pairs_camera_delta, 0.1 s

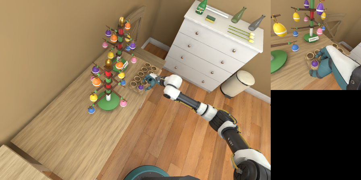R 65 -35 966, -61 51 60, -23 -85 48, 34, tips 15 13 125, 15 80 126, 7 43 74, -10 40 66, -21 39 59. Base. Camera 904, 16 -51 -84

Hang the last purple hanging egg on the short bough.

position x=+16 y=-17 z=+34 rotation rx=+0.5 ry=-1.0 rz=-1.0 grip=+1 thumb thumb_x=+0 thumb_y=-1 thumb_z=+0 index index_x=+0 index_y=+1 index_z=+0 middle middle_x=+0 middle_y=+0 middle_z=-1 ring ring_x=+0 ring_y=+0 ring_z=+0 little little_x=+0 little_y=+0 little_z=+0 | base forward=+0 left=+0 turn_left=+0.0
